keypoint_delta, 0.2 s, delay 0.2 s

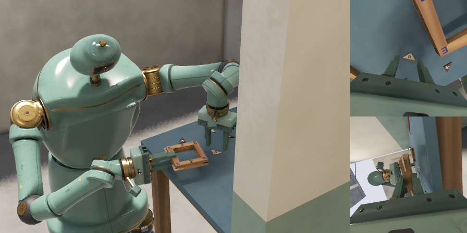R -33 889 1129, 95 0 31, -1 100 1, 19. L 108 905 1220, 1 100 0, -88 0 48, 47. Camera 1759, -1 55 84, 100 3 0

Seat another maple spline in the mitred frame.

R500500500499509500500490500 L498505500499499500499499500
